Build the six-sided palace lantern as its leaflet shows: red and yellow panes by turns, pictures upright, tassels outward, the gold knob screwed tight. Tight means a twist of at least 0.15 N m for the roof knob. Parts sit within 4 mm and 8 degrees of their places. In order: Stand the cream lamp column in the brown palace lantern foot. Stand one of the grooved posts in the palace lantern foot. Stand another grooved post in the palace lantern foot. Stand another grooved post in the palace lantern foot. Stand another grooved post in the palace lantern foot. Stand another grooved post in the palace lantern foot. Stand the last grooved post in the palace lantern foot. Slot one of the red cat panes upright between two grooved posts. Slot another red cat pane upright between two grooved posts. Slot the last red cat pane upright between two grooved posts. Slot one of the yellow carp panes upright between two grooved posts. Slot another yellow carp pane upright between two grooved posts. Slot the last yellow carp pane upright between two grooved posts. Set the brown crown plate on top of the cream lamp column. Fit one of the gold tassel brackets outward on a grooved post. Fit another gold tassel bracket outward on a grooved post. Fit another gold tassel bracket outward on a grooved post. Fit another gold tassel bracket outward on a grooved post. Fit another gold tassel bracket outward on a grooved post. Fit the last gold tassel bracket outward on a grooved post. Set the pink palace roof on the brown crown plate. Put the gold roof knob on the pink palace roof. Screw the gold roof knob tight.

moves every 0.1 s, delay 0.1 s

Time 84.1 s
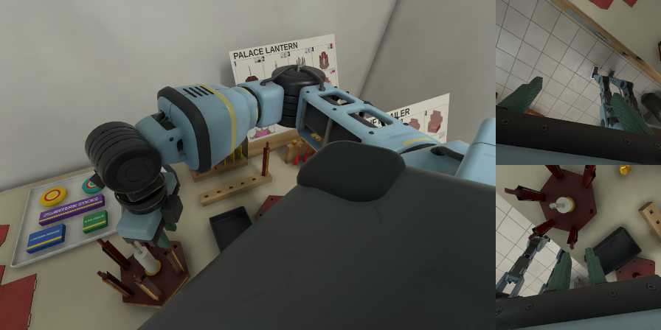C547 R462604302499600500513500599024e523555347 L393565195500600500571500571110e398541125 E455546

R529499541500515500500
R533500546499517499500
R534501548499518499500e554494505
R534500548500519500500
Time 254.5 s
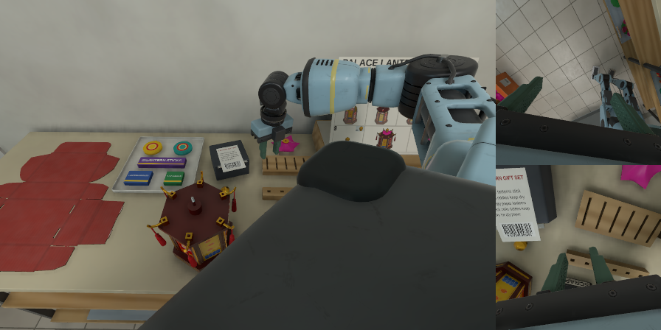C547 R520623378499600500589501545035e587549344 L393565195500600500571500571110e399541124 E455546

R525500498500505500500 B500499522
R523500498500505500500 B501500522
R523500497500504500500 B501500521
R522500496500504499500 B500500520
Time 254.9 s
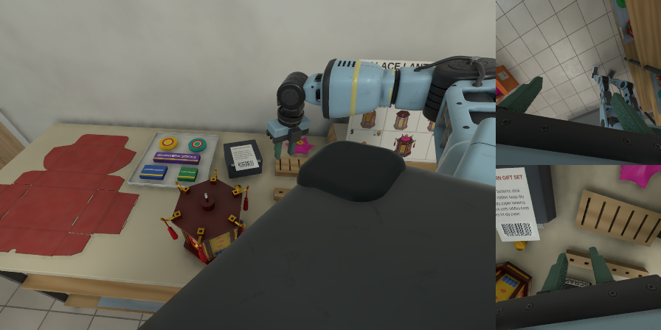C547 R529623377499600500592501539035e594549339 L393565195500600500571500571110e398541125 E455546

R522500496500504499500 B500500519
R521500496500503500500 B500499518
R519500497500503500500 B500499517
R518500497500504500500 B500500517
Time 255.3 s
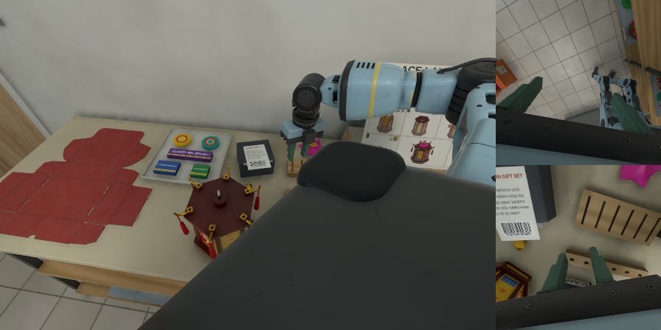C547 R539623376500600500594500534035e601547335 L393565195500600500571500571110e398541125 E455546

R517500496500503500500 B501500516
R516500496500503500500 B501500515
R515500497499503500500 B500500513
R513500497499502500500 B500500512
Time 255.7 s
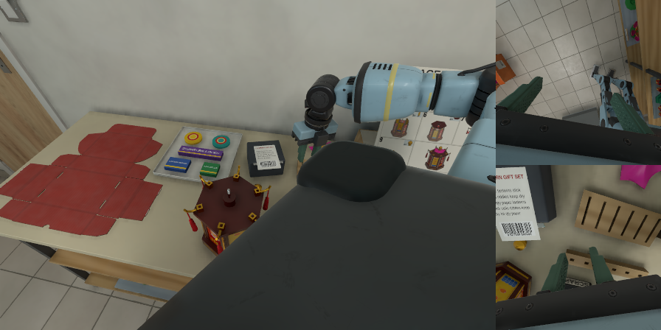C547 R547623374500600500596500529035e607546330 L393565195500600500571500571110e398541125 E455546

R512500496500502500500 B500499511
R510500496500502500500 B500499510
R509500498500502500500 B500500509
R508500498 B500500508
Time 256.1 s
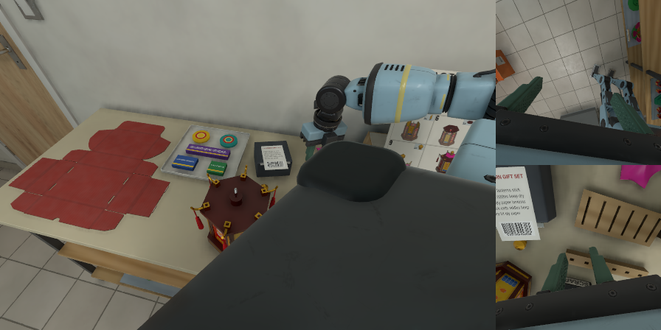C547 R552623373500600500597500526035e610545327 L393565195500600500571500571110e398541125 E455546

R507500498500501500500 B500500506
R505500498500501500500 B500500504
R503501499500501500500 B500500503
R502500499 B500500502
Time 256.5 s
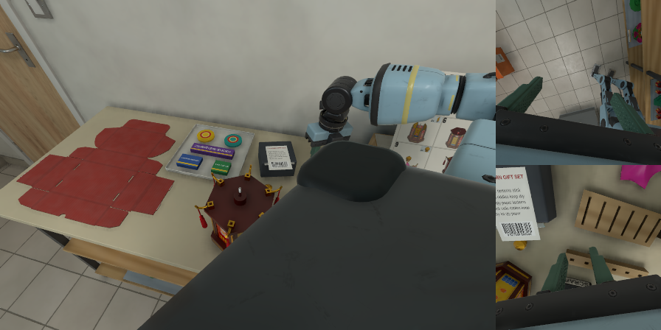C547 R555623372500600500597500524035e612545325 L393565195500600500571500571110e398541125 E455546

hold
R501500500
hold
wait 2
R504501505
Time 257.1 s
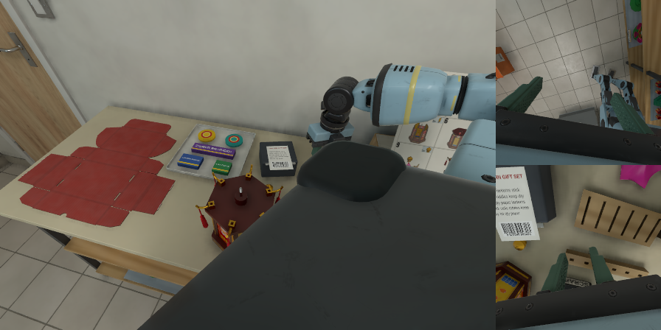C547 R556623372500600500597500524035e613545324 L393565195500600500571500571110e398541125 E455546

R509503511
R516507521
R523510530
R529512538
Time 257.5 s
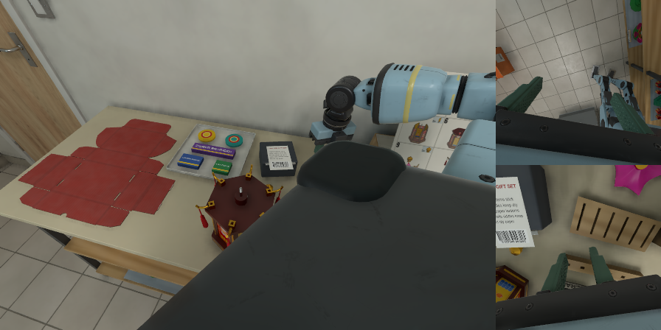C547 R560624377500600500597500524035e612545325 L393565195500600500571500571110e398541125 E455546

R534513544
R536513546
R535513545
R531512541501499500500
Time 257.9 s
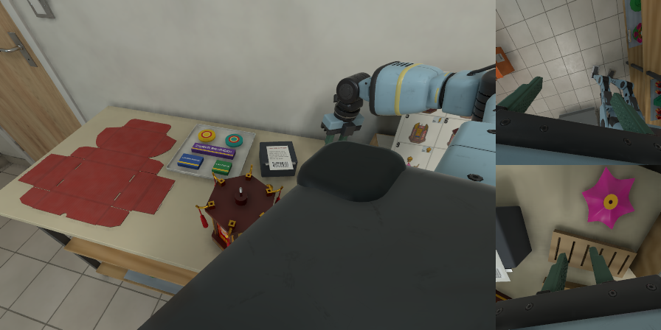C547 R574630395499600499597501524035e606547331 L393565195500600500571500571110e398541125 E455546

R526510534
R518507524
R511504515
R505502508
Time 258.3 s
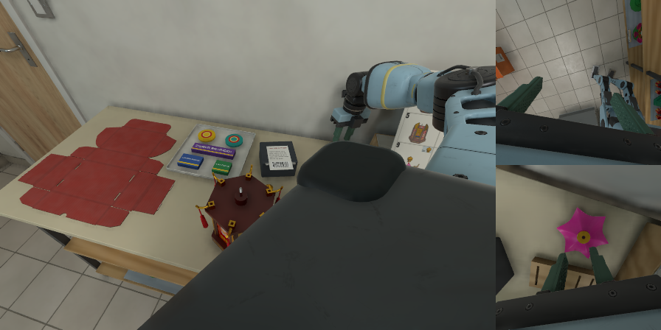C547 R586634410499600500597501525035e596552338 L393565195500600500571500571110e398541125 E455546

hold
R500500500
hold
R500501500
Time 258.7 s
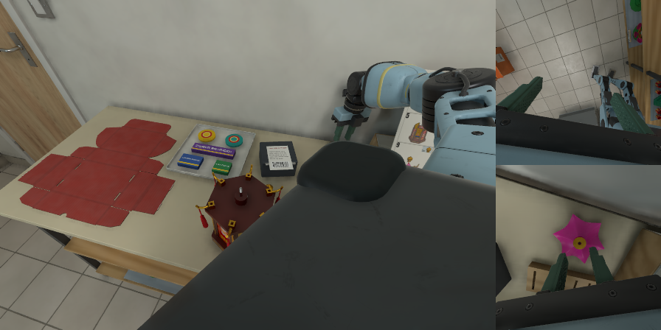C547 R587635412500600500597500525035e594553340 L393565195500600500571500571110e398541125 E455546

R500507500
R501513499
R502519499
R502522500
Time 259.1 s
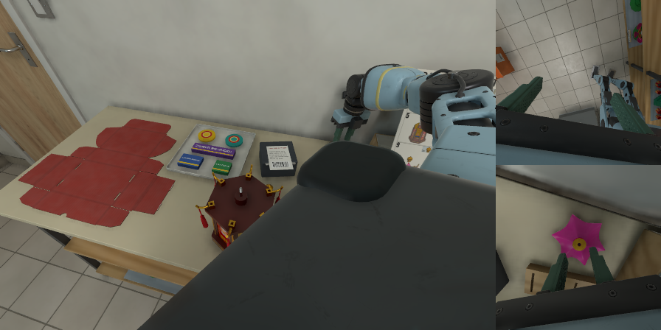C547 R587638412500600500597500525035e593554340 L393565195500600500571500571110e398541125 E455546

R501520500
R500515500e491506504
R500508500
hold
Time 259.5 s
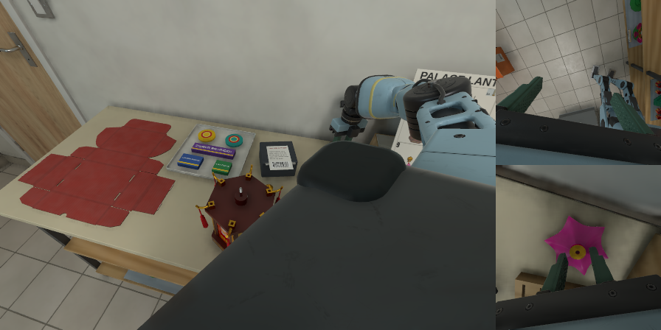C547 R588646411500600500597500525035e589559342 L393565195500600500571500571110e398541125 E455546

hold
hold
R500501500
hold
R500502500
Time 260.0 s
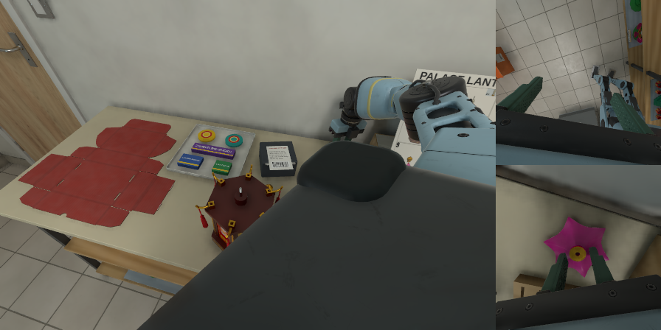C547 R588647412500600500597500525035e588559342 L393565195500600500571500571110e398541125 E455546

R500503500
R500503500
R500502500
R500502500
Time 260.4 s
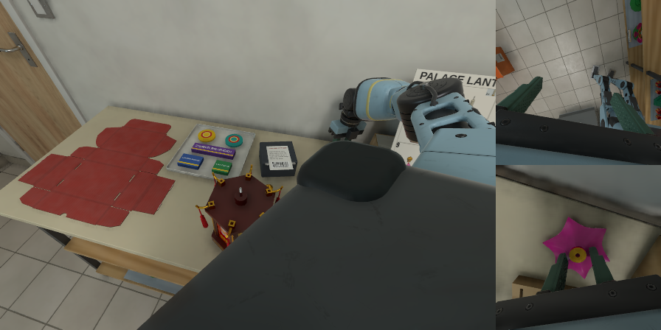C547 R588648412500600500597500525035e587560342 L393565195500600500571500571110e398541125 E455546

R500503500
R500503500
R499502500
R500503500
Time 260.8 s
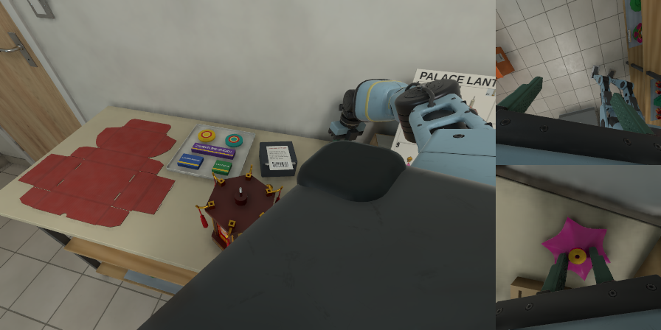C547 R588649412500600500597500525036e587560342 L393565195500600500571500571110e398541125 E455546

R500500500
hold
hold
hold
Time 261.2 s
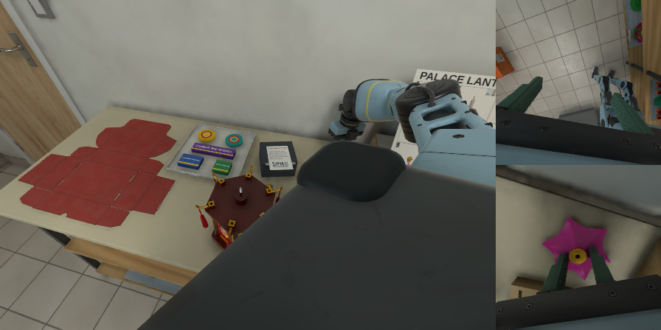C547 R588649411500600500597500525035e587560342 L393565195500600500571500571110e398541125 E455546

hold
hold
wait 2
R500499500500500500464
hold
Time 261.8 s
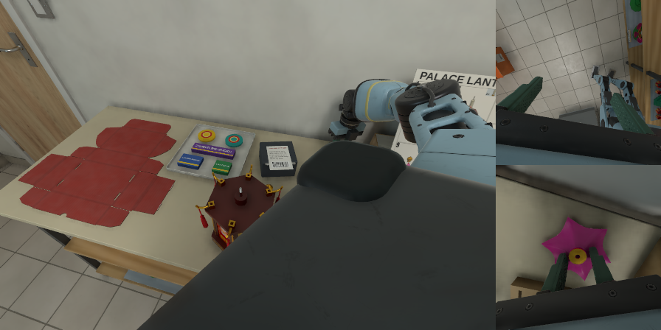C547 R588649411500600500597500525035e587560342 L393565195500600500571500571110e398541125 E455546

hold
hold
hold
hold
R500495500
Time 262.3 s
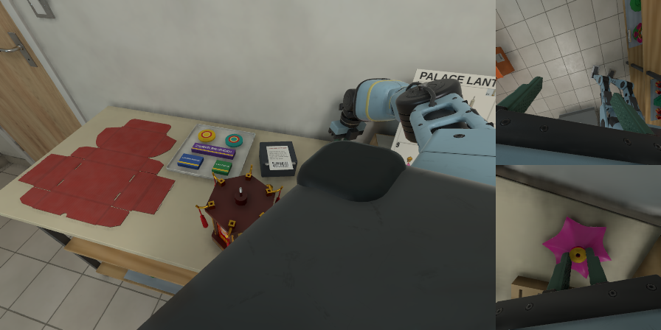C547 R588649412500600500597500525025e587560342 L393565195500600500571500571110e398541125 E455546

R499486500
R499472499
R496462496
R488463488
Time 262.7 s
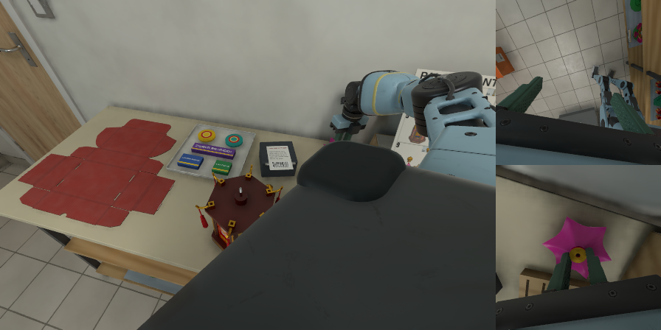C547 R588640411500600500597500525025e591556341 L393565195500600500571500571110e398541125 E455546

R477470479
R467475470
R460478463
R457479460
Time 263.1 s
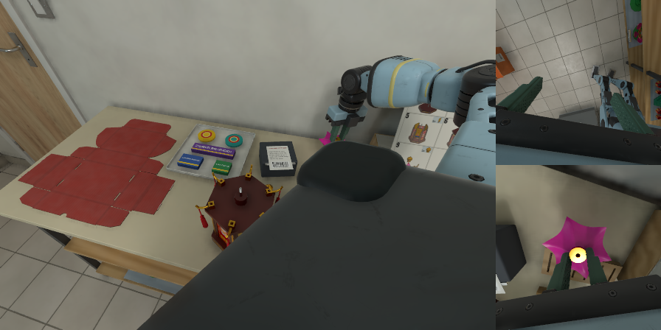C547 R576627401500600501597500525025e603548333 L393565195500600500571500571110e398541125 E455546

R456479460
R456479461498499501500
R457479461
R457480460
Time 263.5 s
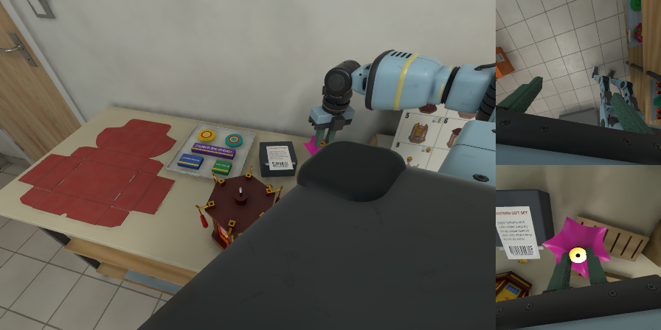C547 R557617384499600500597501525025e609545328 L393565195500600500571500571110e398541125 E455546

R457480460499500500500
R456479461
R456479461499499500500
R456480460
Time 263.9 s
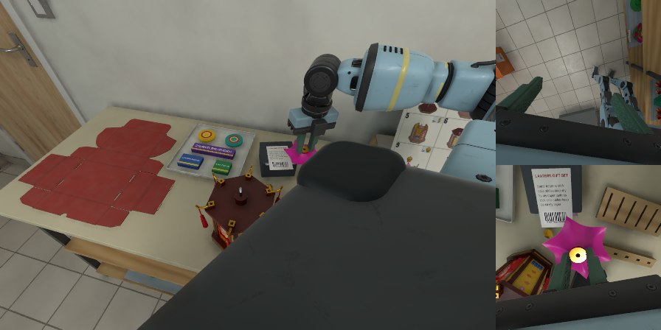C547 R538608366499600500597501525025e607545330 L393565195500600500571500571110e398541125 E455546

R456480460
R457479461e472499521
R457479462
R457479462
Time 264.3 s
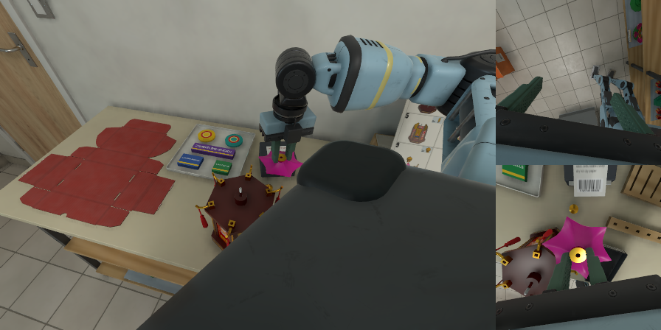C547 R519598349499600500597501526025e597546338 L393565195500600500571500571110e398541125 E455546

R458481462
R462482466500499500500e456493519
R469485471
R478492480
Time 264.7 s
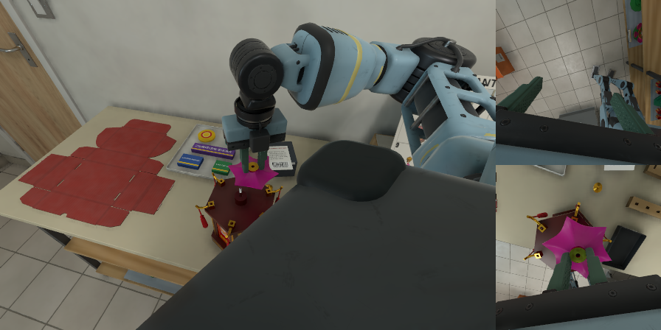C547 R501590333499600500596501527025e579544347 L393565195500600500571500571110e398541125 E455546

R487501488
R494509495
R498512498
R500509500
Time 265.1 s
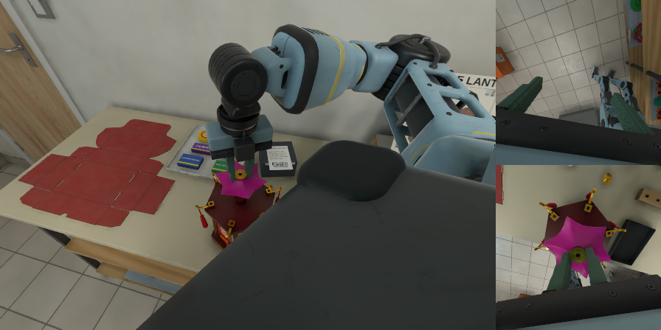C547 R496591328499600500596501527025e570544350 L393565195500600500571500571110e398541125 E455546

hold
hold
hold
R500501498499502500500
R499502496499504500500
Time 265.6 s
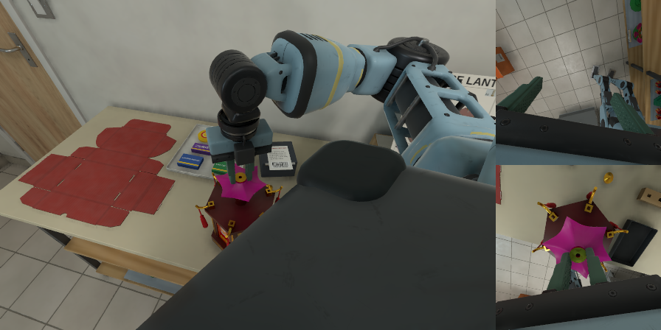C547 R496593328499600499596501526025e571545350 L393565195500600500571500571110e398541125 E455546

R499502497
R500501499500501499500
hold
hold
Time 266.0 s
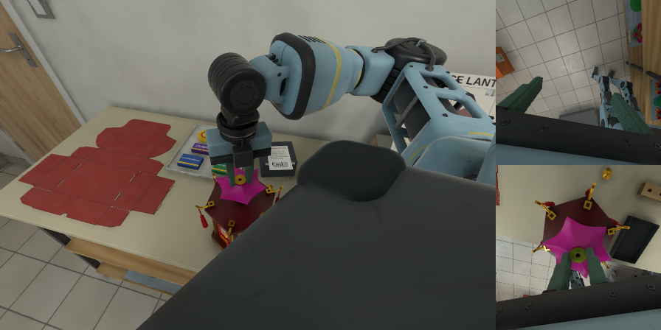C547 R496594327500600499597500523025e570545350 L393565195500600500571500571110e398541125 E455546

hold
R499502500
R499504500
R500505500
R500505500
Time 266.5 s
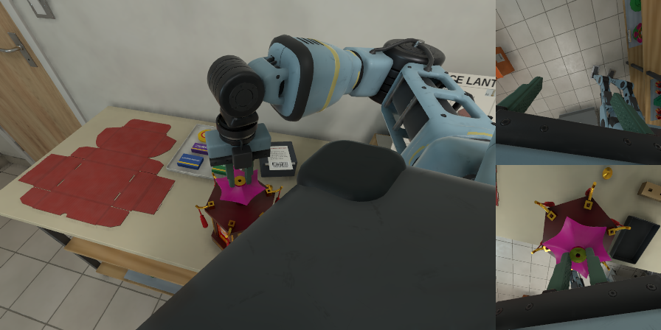C547 R496595327500600499597500523025e569545350 L393565195500600500571500571110e398541125 E455546

R500505500
R500506500
R500506500
R500505500
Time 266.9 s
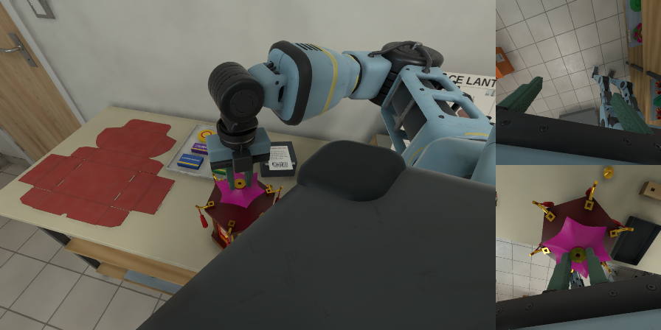C547 R496597327500600499597500523025e570546350 L393565195500600500571500571110e398541125 E455546

R500505500
R500505500
R500505500
R500505500
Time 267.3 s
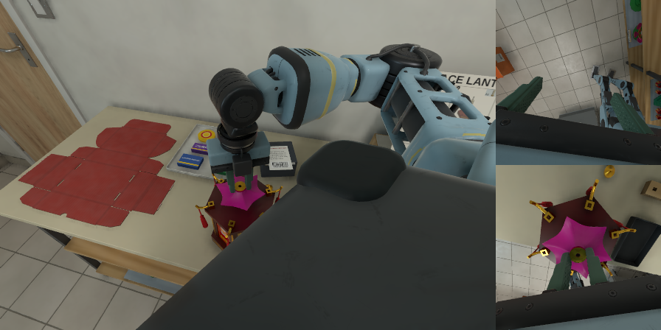C547 R496600327500600499597500523025e570547350 L393565195500600500571500571110e398541125 E455546

R500505500
R500505500
R500506500
R500506500
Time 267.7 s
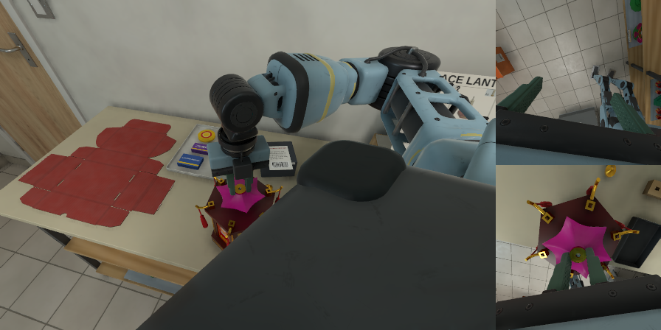C547 R496602327500600499597500523025e570548350 L393565195500600500571500571110e398541125 E455546

R500505500
R500504500
R500500500
hold
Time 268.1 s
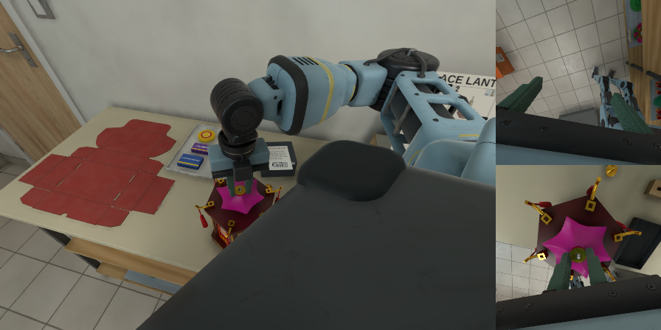C547 R496603327500600499597501523025e570549350 L393565195500600500571500571110e398541125 E455546

hold
hold
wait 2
R500500500500500500515
R500500500500500501511
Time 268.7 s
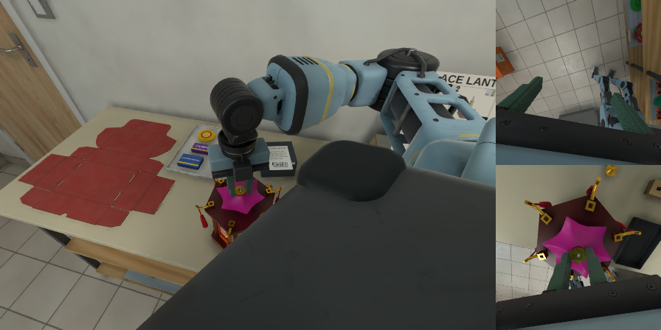C547 R496603327500600499597500523025e570549350 L393565195500600500571500571110e398541125 E455546

hold
hold
hold
hold
R500493500
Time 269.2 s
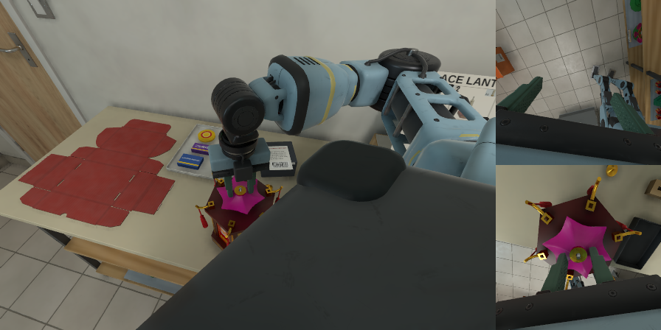C547 R496603327499600499597501523036e570549350 L393565195500600500571500571110e398541125 E455546

R500486501
R501482502500498500500
R502483503500493499500
R503489506500484499500
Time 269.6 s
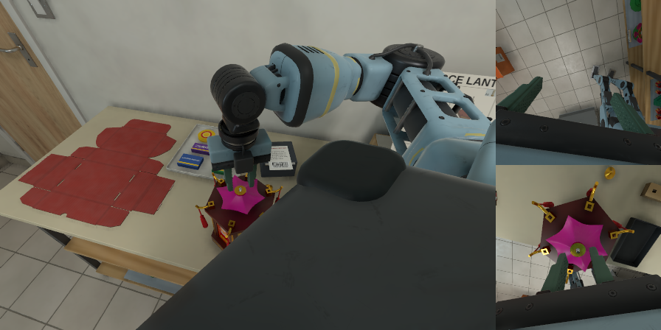C547 R496597328499600499597501526036e570547350 L393565195500600500571500571110e398541125 E455546

R505495509500474500508
R508500513500464500500
R509503515500457500500
R509505516500455500500e513499496
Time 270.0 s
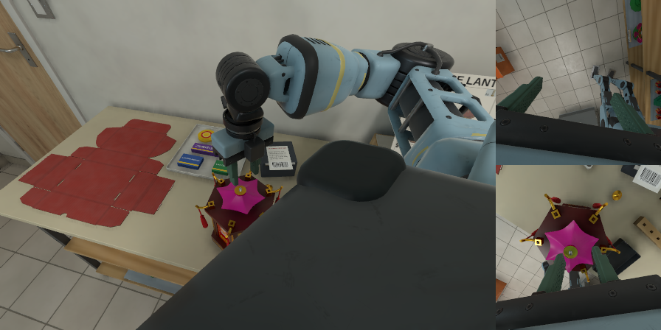C547 R499595332500600499576501565044e573546349 L393565195500600500571500571110e398541125 E455546

R509505516500454500500
R510504516500454500500
R510505516500454500500
R509505517500454501500
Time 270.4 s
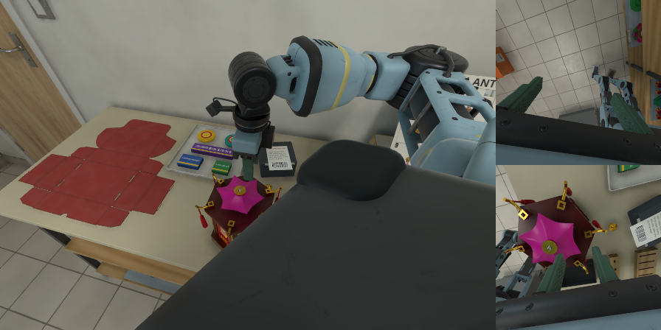C547 R503598340501600499516500599044e578547347 L392566196500600500571500571110e398541125 E455546

R509505516500454501500
R510505516500454500500
R510505516500454500500
R509506516500454500500e508497497
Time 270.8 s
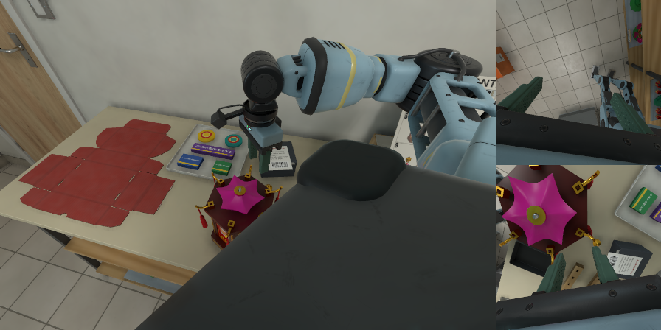C547 R507600347500600500449500586044e583548345 L392566196500600500571500571110e398541125 E455546

R509507516500454500500
R510508517500454501500
R510509516500454501500
R509513516500454500500
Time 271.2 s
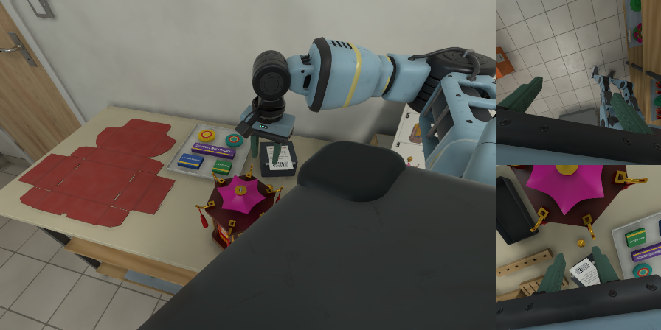C547 R512603354500600500405500532044e588547343 L393565195500600500571500571110e398541125 E455546

R509517516500454500500
R509523516500455501500
R509529515500457501500
R508535511500466500500
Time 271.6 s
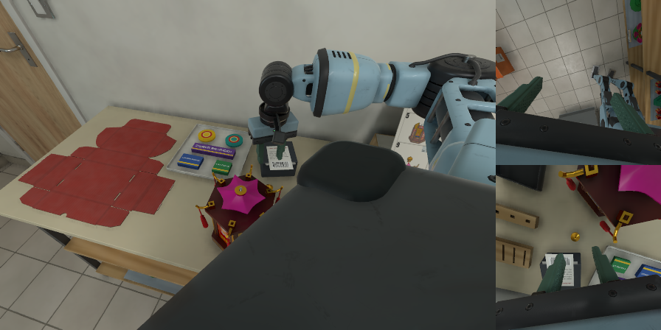C547 R516611361500600500406500465044e590549342 L393565195500600500571500571110e398541125 E455546

R505540508500476500500e497505501
R503545504500487500500
R501544502
R500534500
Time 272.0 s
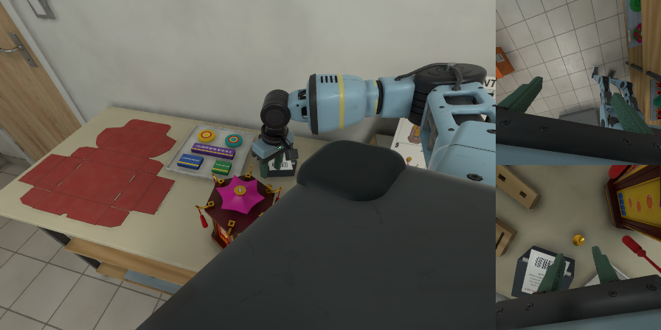C547 R517630364500600499422500438044e588552343 L392565196500600500571500571110e398541125 E455546

R500520500
R500510499
hold
hold
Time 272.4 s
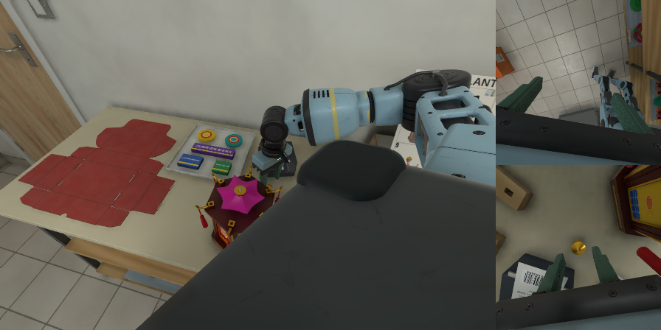C547 R517638364500600500421500438044e586555343 L393565195500600500571500571110e398541125 E455546

hold
R499507502501500501500
R499514504
R499520503
R499522502500499500500
